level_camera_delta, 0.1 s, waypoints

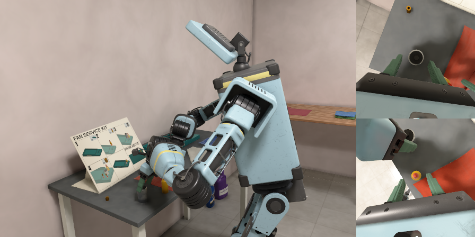R -74 540 1193, -35 91 -24, -58 -1 82, 56. L -168 558 1113, -38 91 17, 42 0 91, 68. Base. Camera 635, -1 24 97, 100 4 0

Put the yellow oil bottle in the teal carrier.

R489539492500499500500 L491526505500500500500 B500500500
